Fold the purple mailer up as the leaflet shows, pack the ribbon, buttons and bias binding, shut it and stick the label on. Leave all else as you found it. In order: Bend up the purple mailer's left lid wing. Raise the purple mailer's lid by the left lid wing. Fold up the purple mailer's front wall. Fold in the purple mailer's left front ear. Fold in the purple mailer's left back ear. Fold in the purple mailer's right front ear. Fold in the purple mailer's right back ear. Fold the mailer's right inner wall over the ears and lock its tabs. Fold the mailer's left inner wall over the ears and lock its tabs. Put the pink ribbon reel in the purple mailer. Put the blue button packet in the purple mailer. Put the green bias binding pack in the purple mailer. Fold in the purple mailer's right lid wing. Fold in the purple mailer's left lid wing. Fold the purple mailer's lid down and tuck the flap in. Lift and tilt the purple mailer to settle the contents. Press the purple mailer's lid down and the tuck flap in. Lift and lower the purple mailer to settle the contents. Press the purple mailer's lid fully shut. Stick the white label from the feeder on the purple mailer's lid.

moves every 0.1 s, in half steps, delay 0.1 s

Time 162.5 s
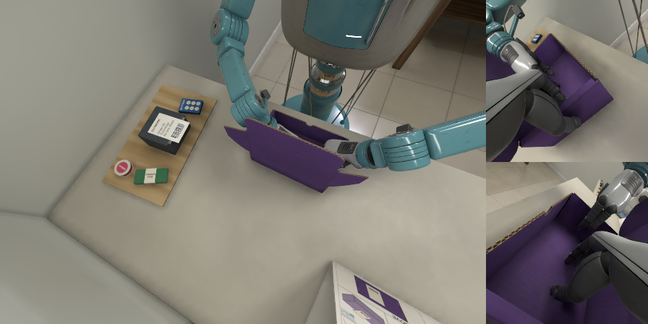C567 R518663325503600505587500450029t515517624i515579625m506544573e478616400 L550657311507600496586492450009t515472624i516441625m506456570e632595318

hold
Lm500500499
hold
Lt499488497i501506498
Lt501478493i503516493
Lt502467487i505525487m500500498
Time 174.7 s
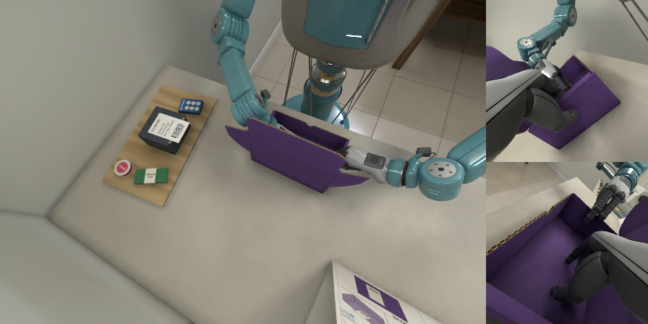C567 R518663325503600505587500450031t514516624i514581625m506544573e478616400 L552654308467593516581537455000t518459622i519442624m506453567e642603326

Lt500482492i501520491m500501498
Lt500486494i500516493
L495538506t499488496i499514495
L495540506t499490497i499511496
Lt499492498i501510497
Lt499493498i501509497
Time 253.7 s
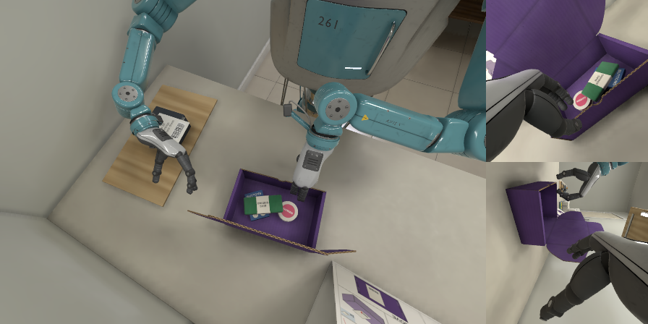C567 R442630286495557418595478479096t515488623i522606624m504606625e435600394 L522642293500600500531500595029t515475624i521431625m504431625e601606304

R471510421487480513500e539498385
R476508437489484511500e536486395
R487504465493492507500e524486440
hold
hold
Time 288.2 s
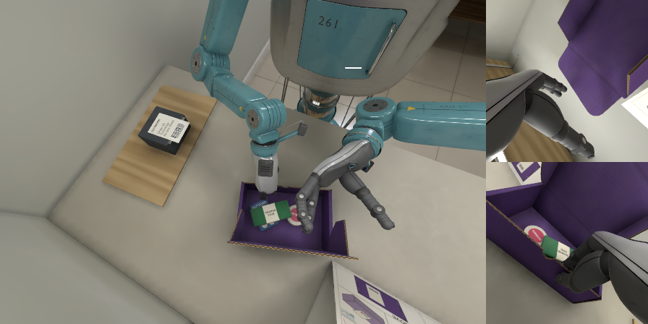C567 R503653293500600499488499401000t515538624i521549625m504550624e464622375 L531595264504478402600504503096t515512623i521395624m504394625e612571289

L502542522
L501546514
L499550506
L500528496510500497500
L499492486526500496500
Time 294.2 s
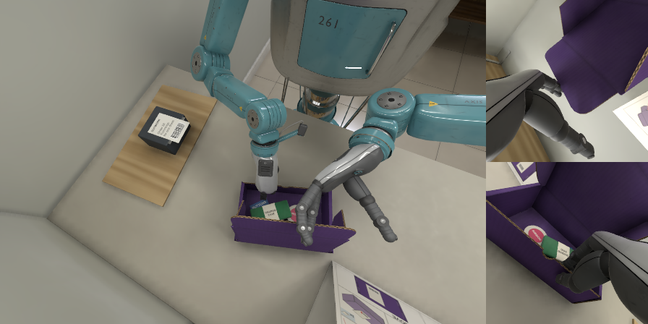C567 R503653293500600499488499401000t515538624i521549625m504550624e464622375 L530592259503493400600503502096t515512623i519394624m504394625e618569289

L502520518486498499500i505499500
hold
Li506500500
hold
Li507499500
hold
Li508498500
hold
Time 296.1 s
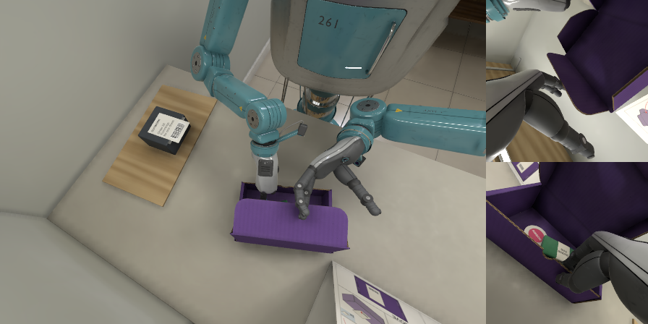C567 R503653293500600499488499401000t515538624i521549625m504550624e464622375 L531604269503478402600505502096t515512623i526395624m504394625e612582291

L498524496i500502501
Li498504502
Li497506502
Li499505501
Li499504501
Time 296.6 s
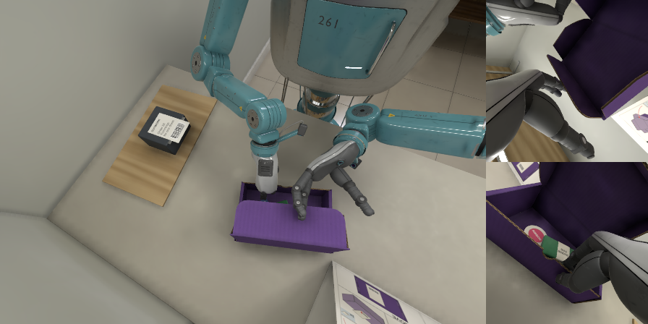C567 R503653293500600499488499401000t515538624i521549625m504550624e464622375 L531607269503478402600504503096t515512623i524398625m504394625e612583292

L502502498500500498500i499503501
Li498505501
Li499504501
Li499503501
hold
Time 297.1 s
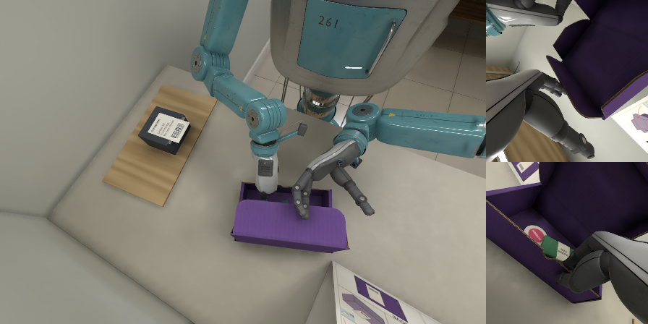C567 R503653293500600499488499401000t515538624i521549625m504550624e464622375 L531607269503478402600504502096t515512623i521402626m504394625e612583292

Li500503501
Li501503500
Li501502500
Li501500500
Li501501501
hold
Li502501500
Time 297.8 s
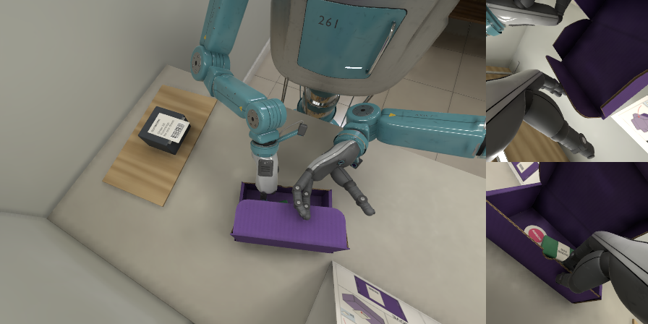C567 R503653293500600499488499401000t515538624i521549625m504550624e464622375 L531607269503478402600504502096t515512623i520402626m504394625e612583292

Li502500499
Li502498499
Li501498500
Li501497500
Li501499500
hold
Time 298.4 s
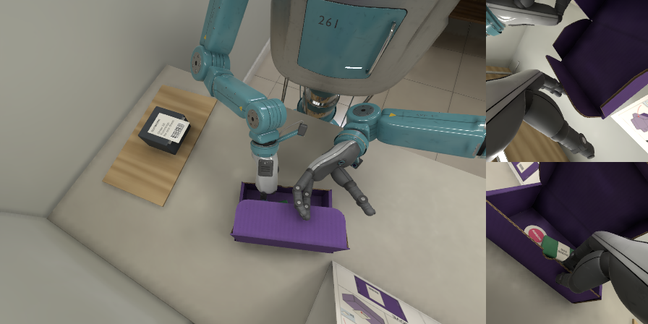C567 R503653293500600499488499401000t515538624i521549625m504550624e464622375 L531607269503478402600504503096t515512623i521403626m504394625e612583292

Li501499499
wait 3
Li501499500
hold
Li501500500
Li501501500
hold
hold
Li500500501
Li500501501
hold
Li501502500
Li501501500
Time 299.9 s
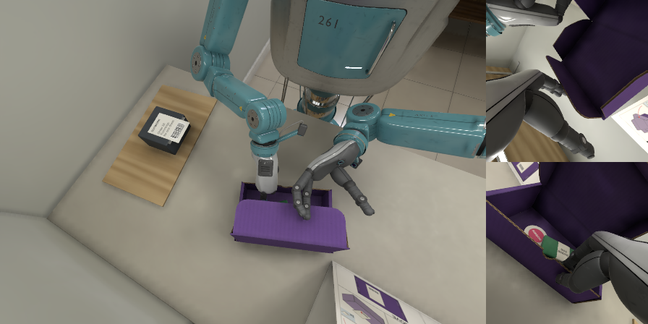C567 R503653293500600499488499401000t515538624i521549625m504550624e464622375 L531607269503478402600504502096t515512623i520405626m504394625e612583292

Li501500500
Li501501500
hold
Li501500500
hold
hold
hold
hold
Li502500500
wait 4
Li501500500
L499494492508500499500
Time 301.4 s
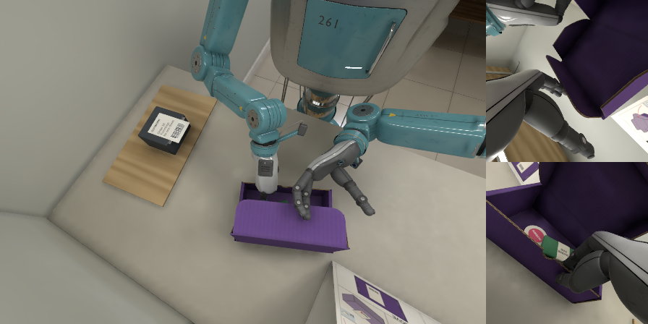C567 R503653293500600499488499401000t515538624i521549625m504550624e464622375 L531607269503478402600504502096t515512623i521404626m504394625e612583292

L497478488524500496500
L498466484535498495500
L498464484539500494500i500501500e521448490
L498466482539500494500i499500500e521444492
L496470480539500496500e518450496
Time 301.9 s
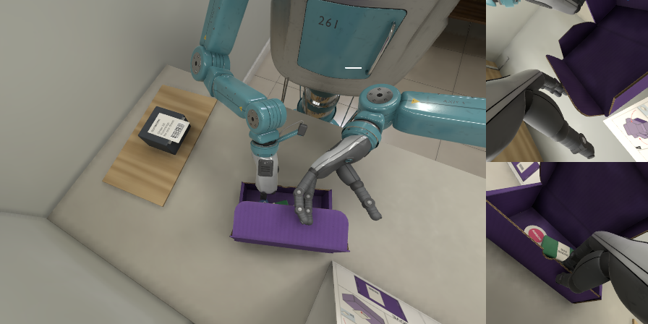C567 R503653293500600499488499401000t515538624i521549625m504550624e464622375 L531600265503507400600499503096t515512623i521405626m504394625e617572289

L494480475539502496500e520456498
L495494467539502496500i500495499e520464500
L494506461540502498500i501492498e516472502
L492514457540502498500i501491498e514476501
L492520457540504498500e508478501
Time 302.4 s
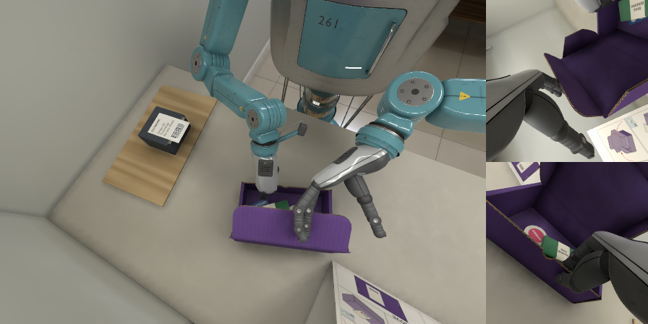C567 R503653293500600499488499401000t515538624i521549625m504550624e464622375 L529600257503542409600495500096t515512623i521397625m504394625e622563289

L492522457540504498500i500497499
L492520455538504498500
L490518455538504498500
L491524465538504498500
L494530481534502497500
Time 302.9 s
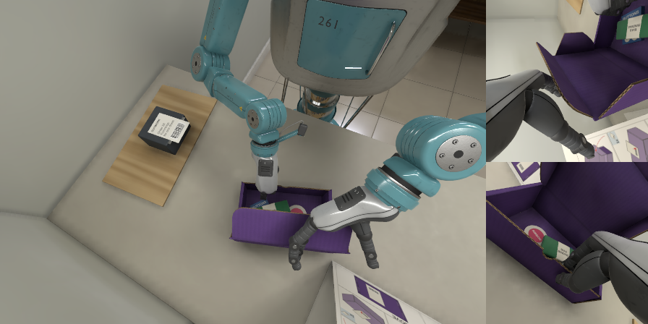C567 R503653293500600499488499401000t515538624i521549625m504550624e464622375 L527606247501571430600493494096t515512623i521394624m504394625e620558289

L500532504524502498500
L502522526508502501500
L504514539492500501500
L506512543478498502500
L506514541471502505500e518524502
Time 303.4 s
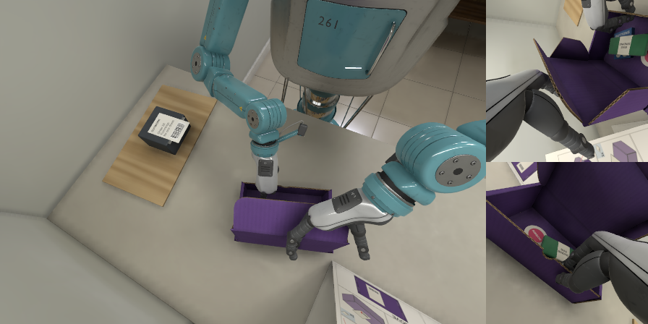C567 R503653293500600499488499401000t515538624i521549625m504550624e464622375 L527611254500573431600494494096t515512623i520394624m504394625e621560289

L505516537469506507500
L505518533471510509500i502501500
L503520530473514511500
L502518524479512510500i503500500
L501512512489506505500i503500500
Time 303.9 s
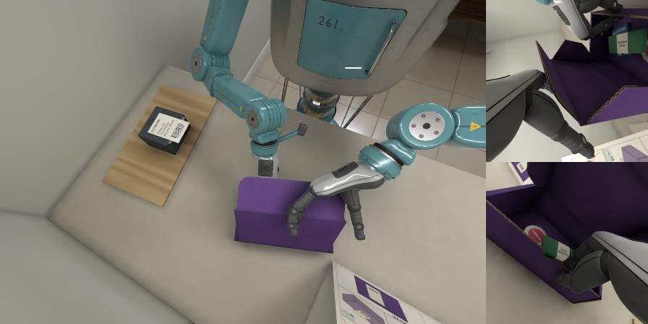C567 R503653293500600499488499401000t515538624i521549625m504550624e464622375 L528614262487553416599502486096t515512623i520395624m504394625e628571291

Li503501501
Li502503501
Li502505502
Li502506502
Li502507502
Li502507502
Li501506501
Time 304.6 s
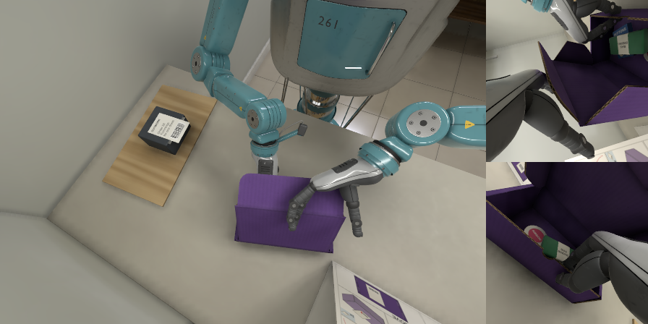C567 R503653293500600499488499401000t515538624i521549625m504550624e464622375 L527614263486552416599502485096t515512623i521399625m504394625e628572291

Li501506501
Li501506501
Li501506502
Li501506502
hold
Li501501500
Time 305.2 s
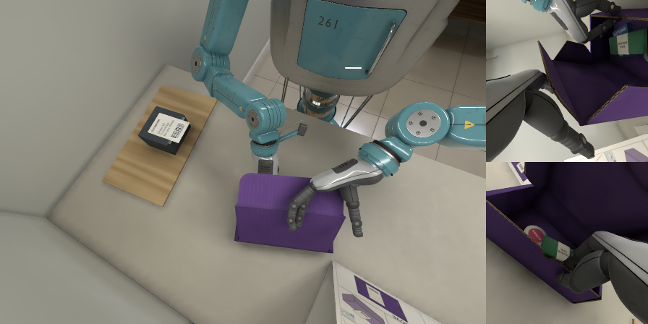C567 R503653293500600499488499401000t515538624i521549625m504550624e464622375 L528614263486552416599502485096t515512623i521406627m504394625e628572291

Li501499499
Li501497499
hold
Li500496499
hold
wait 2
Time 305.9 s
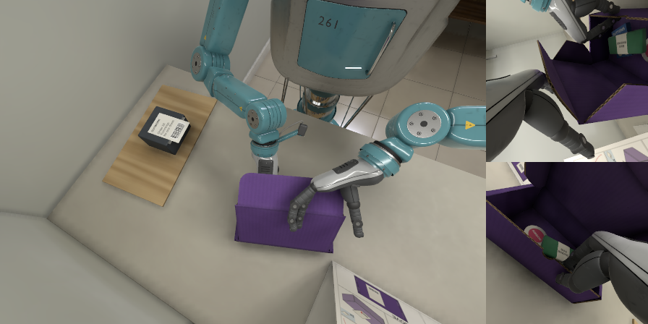C567 R503653293500600499488499401000t515538624i521549625m504550624e464622375 L528614263486552416599502485096t515512623i521404626m504394625e628572291

hold
Li501499500
hold
Li501500500
hold
hold
hold
hold
Li501500500
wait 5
Li501500500
hold
hold
hold
Li501500501
Li501501501
hold
Li501501500
hold
Li501499499
Li501499500
Li501500500
hold
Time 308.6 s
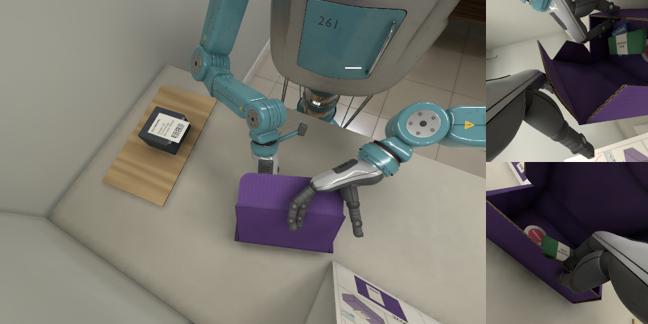C567 R503653293500600499488499401000t515538624i521549625m504550624e464622375 L528614263486552416599502485096t515512623i521405627m504394625e628572291

Li501500500
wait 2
R500514502t502522491i498484493m500494497
R500508502t501507498i499495498m500498499 Li501499500
R500508502t500499500i500501500m500501500
R500502504500498500500t500499500i501501500m500501500
R495466512500496500500t500499500i501505501m500502500 Li502499500
R486430521500490500500t500498500i501504501m500503500 Li502498499
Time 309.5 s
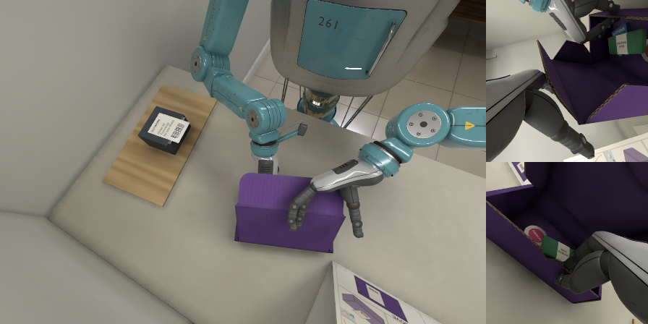C567 R503652293500600500489500401001t515535624i521550625m504551625e463622375 L528614263486552416599502485096t515512623i521404626m504394625e628572291

R467438531500478500500t500495499i500510500m500508500
R452472542502468500500t500489500i500514498m500513501
R443492533502462500500t500485500i500521499m500514500 Li501499500
R440498516500460500500t500482501i500522500m500515501
R439500506500462500500t500489500i500515501m500514500 Li500500501
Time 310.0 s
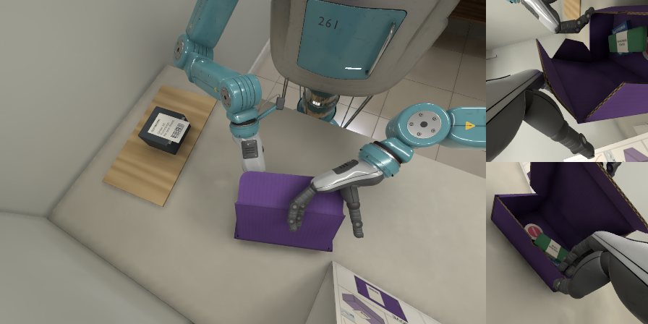C567 R492641301500600500515500401028t515523624i521567625m504565625e448614384 L528614263486552416599502485096t515512623i522403626m504394625e628571291

R440500502500462500500t500495500 Li500501500
R442500503500462498500 Li500502500
R442500501500462498500 L500504500496500500500
R446498495498462500500 L501510508487508505500i501502501
R451496487496462502500 L500518518479514510500i501502501
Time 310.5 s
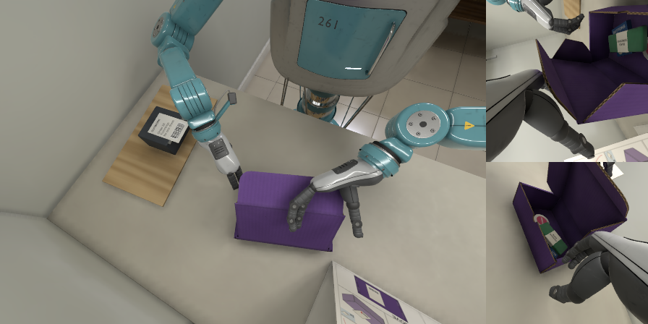C567 R476641302500600500548499412047t515516624i521578626m504577625e439605389 L528614263485550415599502484096t515512623i521404626m504394625e629573291

R460496476494462503500 L502524524473516509500
R467496467491462505500 L504526526469514509500i501500500
R474496459489462507500 L505530529467510507500i501499499
R476496456489464507500 L505532531466504503500e502552518
R476496454489464507500 L505532531464500503500i502500500e494550518
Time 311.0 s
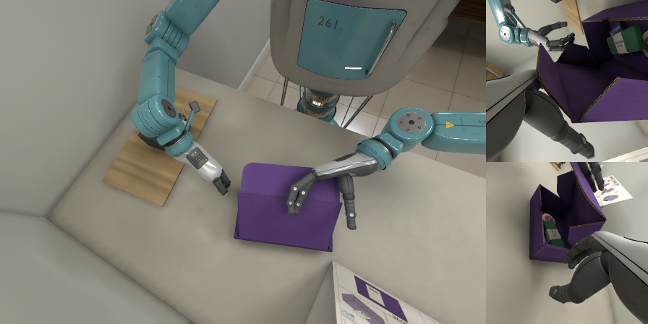C567 R466640294498600492576496435047t515516624i521578626m504577625e440602380 L528619270471526408596505471096t515512623i520404626m504394625e634588296

R476494454487464507500 L503532528466500503500i502499500
R478494452487464507500 L502522518478500502500
R478494452485464507500 Li502500500
R485496448479470508500 Li501501500
R493496445473476509500
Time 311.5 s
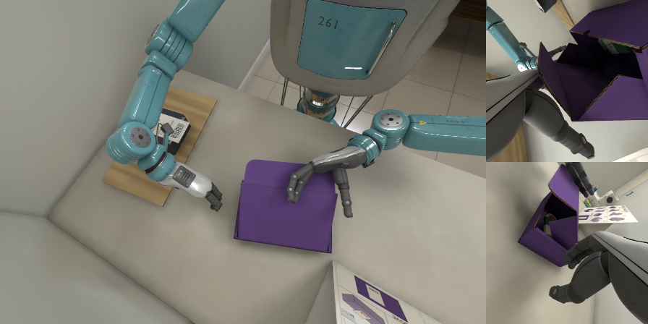C567 R460638281498598479593494463047t515516624i521578626m504577625e446597365 L528623275470507405595502470096t515512623i521403626m504394625e633594299

R499496444467484511500
R505496444465488511500 Li501501501
R507496444465490511500
R509496443463490511500 Li501502501
R509496443463492511500
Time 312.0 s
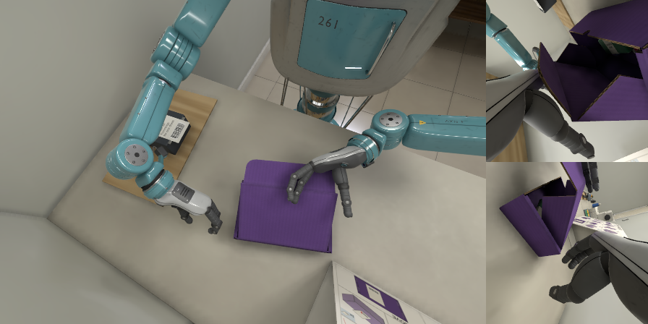C567 R461636264494586450598495479047t515516624i521578626m504577625e452598359 L528623275470507405595502470096t515512623i521404627m504394625e633594299

R507498448465492509500 Li501502500
R505500468479494506500 Li501501500
R503502488
R498500498498500500500 Li501499500
hold
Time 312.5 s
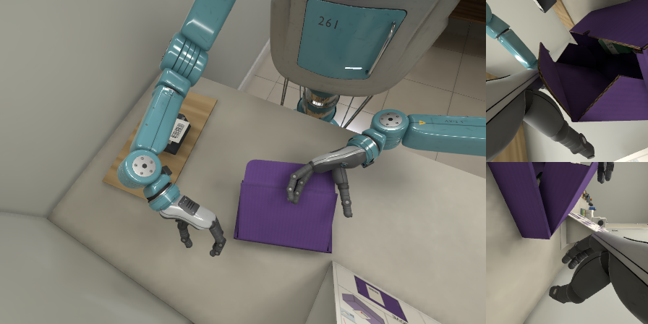C567 R462635255492574434599497485047t515516624i521578626m504577625e455599357 L528623275470507405595502470096t515512623i521405627m504394625e633594299

hold
R500500500
Li500501500
hold
hold
Li501499500
hold
Li501499500
hold
Li501501500
hold
hold
Li501502501
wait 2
Li501499500
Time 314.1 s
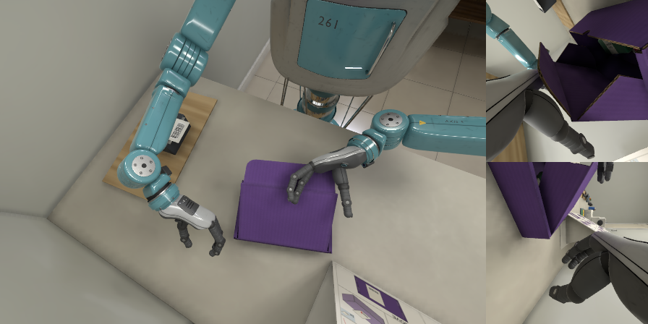C567 R462635255492574433599496484047t515516624i521578626m504577625e455599357 L528623275470507405595502470096t515512623i521404627m504394625e633594299

Li501498499
Li501498499
Li501498499
Li501499500
Li501501501
hold
Li501500500
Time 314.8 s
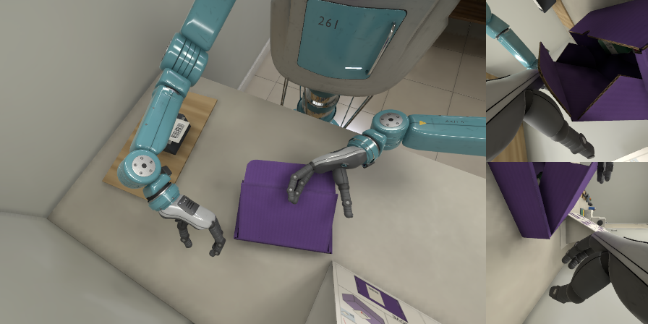C567 R462635255492574433599496484047t515516624i521578626m504577625e455599357 L528623275470507405595502470096t515512623i521402627m504394625e633594299

Li501499499
Li501498499
hold
Li501500500
hold
Li500501501
Li500501501
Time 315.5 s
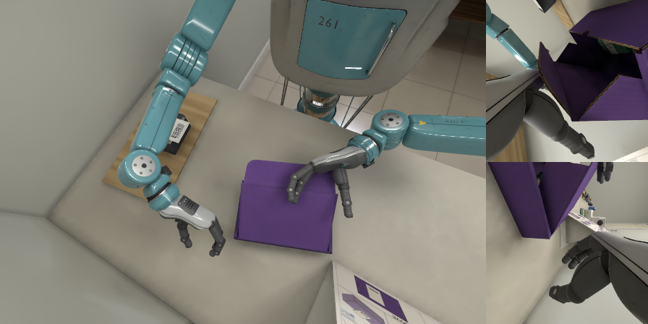C567 R462635255492574433599496484047t515516624i521578626m504577625e455599357 L529623275470507405595502470096t515512623i521403626m504394625e633594299

Li501500500
Li501500499
Li501498499
hold
Li500500501
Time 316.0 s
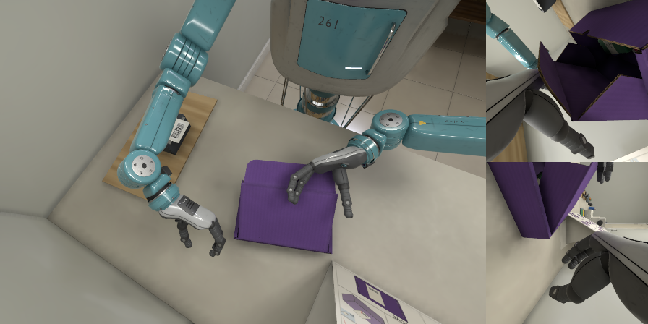C567 R462635255492574433599496484047t515516624i521578626m504577625e455599357 L529623275470507405595502470096t515512623i521402626m504394625e633594299

hold
Li500500499
hold
Li501498499
Li501495498
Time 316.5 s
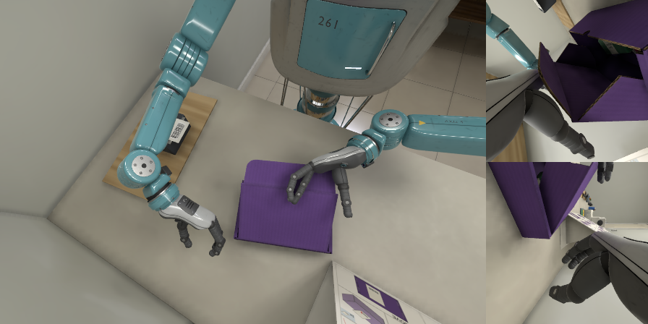C567 R462635255492574433599496484047t515516624i521578626m504577625e455599357 L528623275470507405596502470096t515512623i520403627m504394625e633594299

Li501492497
Li501491497
Li501490496
Li502490496
Li502490496
Li502491496
hold
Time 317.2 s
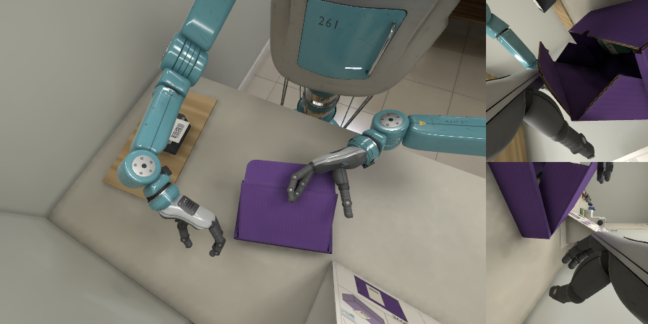C567 R462635255492574433599496484047t515516624i521578626m504577625e455599357 L529623275470507405596502470096t515512623i521396625m504394625e633594299

Li501493497
hold
R518500496t500496500i500505500m500505500
R553502487500502500500t500490500i500510500m500511500
R584504480t500485500i500515500m500516500 Li500495498
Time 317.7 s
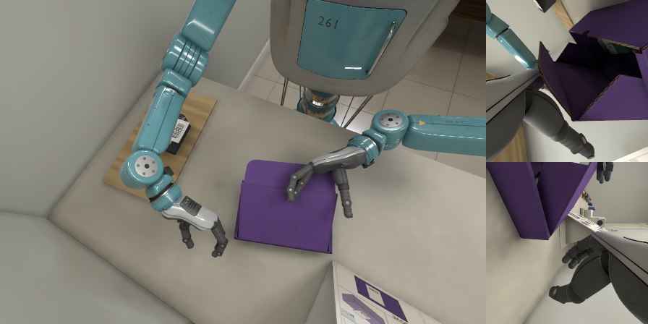C567 R467636254492574434599496484054t515512624i521582626m504582625e457600356 L528623275470507405595502470096t515512623i522393624m504394625e633594299

R594504479500502500500t500482500i500516500m500518500e525510486
R594504479500502500500t500485500i500514500m500514500e526508484
R592506481500502500500e532508483 Li500498499
R581524492500502500500 Li500499500
R553552509 Li500501500
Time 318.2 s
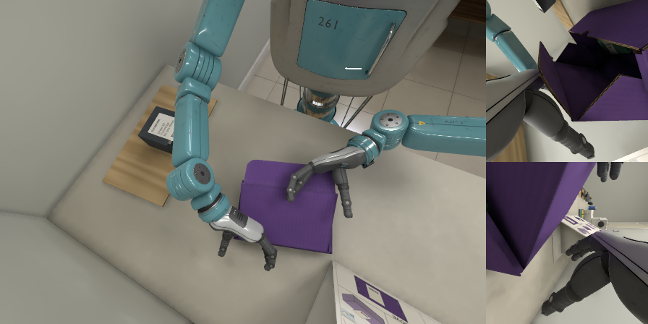C567 R491638249490574434598497482093t515492624i521601626m504601625e464603353 L528623275470507405596502470096t515513623i521391623m504394625e633594299

R528564523
R512546523 Li501501500
R504524518 L502494518i501501500
L507482557
L512480584504500498500i500501501
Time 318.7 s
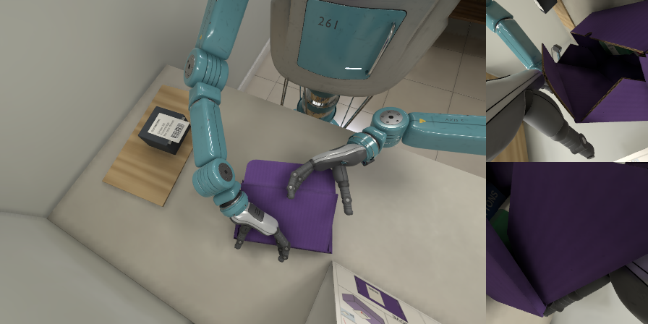C567 R495648253490574434598496482093t515492624i521601626m504601625e466609357 L529621280470507405595501470096t515512623i522393623m504394625e633595299

L512494586514500497500i500501501e491514505
L508510569524500496500e488512503
L504518547531498495500e490506501
Rt501500500 L501522530535498495500e492500497
Ri500500499 L498522520537500495500
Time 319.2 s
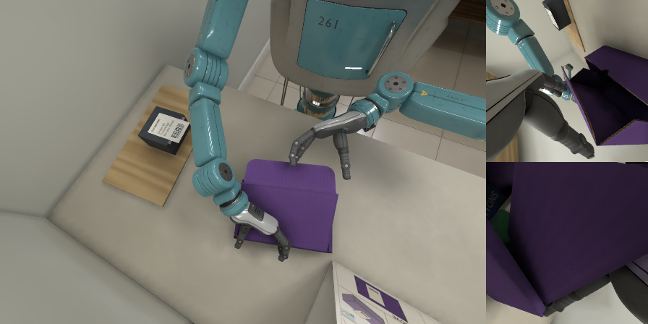C567 R495648253490575434598497482093t515493624i521601626m504601625e466609357 L531624297472530409596504472096t515512623i521394624m504394625e631598300

L498522516539500494500
L499522514539500494500
Ri500502500 L500524516537500493500
L499522514537500495500
L499520512537500493500
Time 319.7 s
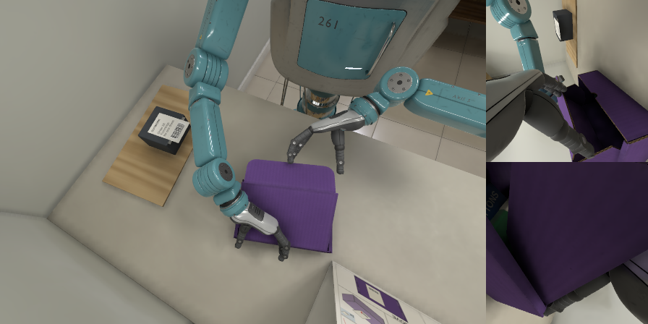C567 R495648253490575434598497482094t515493624i521602625m504601625e466609357 L531632302474561425596509474096t515512623i521394624m503394625e631595299

L499516510537498491500m501500500
L499512510537498491500e495472485
Ri500499500 L497506508537498491500
L500500504535500489500
L500494502535500487500
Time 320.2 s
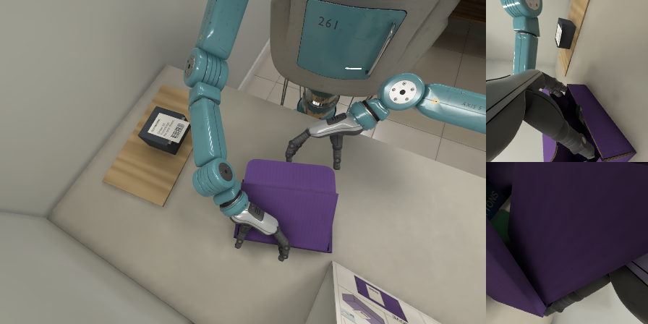C567 R495648253490575434598497482093t515493624i521601625m504601625e466609357 L531635305481584449597509478096t515512623i521394624m504393625e630588295

L500492500536498485500
Rt501499499 L498490502536498485500
L498490500536498485500
L500488498536498483500
L500486498534500483500
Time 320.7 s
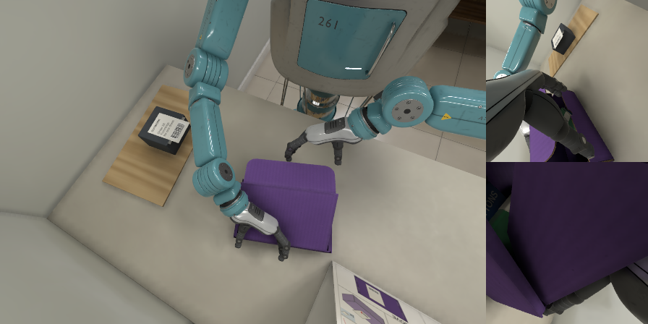C567 R495648253490575434598497482093t516492624i521601625m504601625e466609357 L532633306495598479598501482096t515512623i521394624m504393625e627578292

L498484498534500485500
L498484498536498485500
Rt500500501 L500484498536498483500
L500484498534498483500
L498486498534498483500
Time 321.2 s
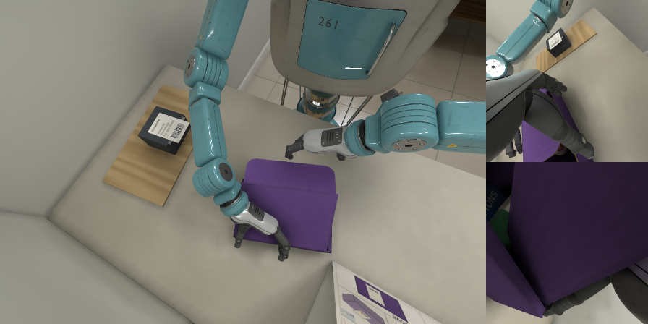C567 R495648253490575434598497482095t515491624i521601625m504601625e465609357 L532629306509599510598492482096t515512623i521394624m504393625e622573290

L498486498536498483500
Rt501501500 L500486498536500483500
Rt501501500 L500488498527500489500e478500498
Rt501501500 L500494500515500493500
hold
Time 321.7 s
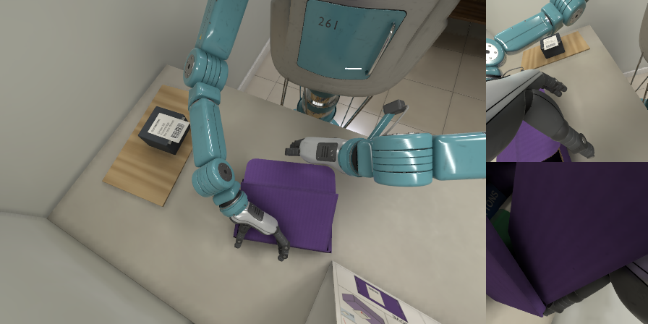C567 R495648253490575434598497482093t515493624i521601625m504601625e465609357 L532625307521591535597486479096t515512623i521394624m504393625e616574290

hold
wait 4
Rt500500501 L502502500
hold
L500500500
hold
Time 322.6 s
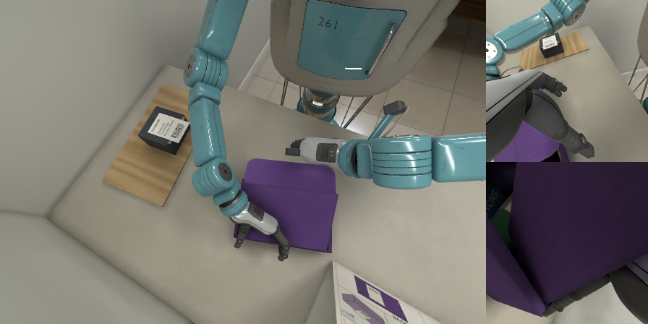C567 R495648253491575434598497482093t515492624i521601625m504601625e465609357 L532625307521591535597485479096t515512623i521394624m504393625e616574290

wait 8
Rt500500499
hold
hold
hold
Rt501500499
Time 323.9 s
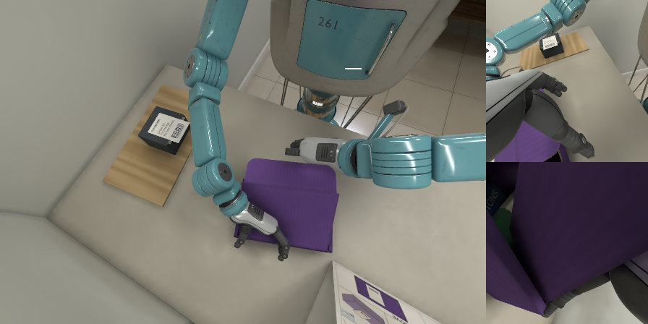C567 R495648253491575434598496482094t515492623i521601625m504601625e465609357 L532625307521591535597485479096t515512623i521394624m504393625e616574290

Rt501499499
Rt500495497
Rt500495498
hold
hold
Rt501500500
Rt500501500
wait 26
L497508486498500500500
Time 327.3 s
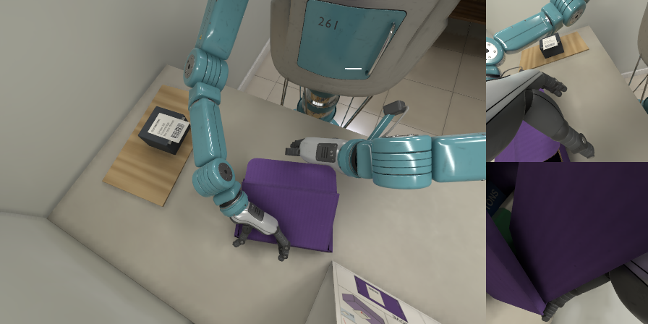C567 R495648253490575434598497482096t515488621i521601625m504601625e465609357 L532625307521591535597485479096t515512623i521394624m504393625e616574290

L496518474
L497524472498500502500
L496526474496500502500
L496530476494498501500m499500500
L496532478492498501500m498500500
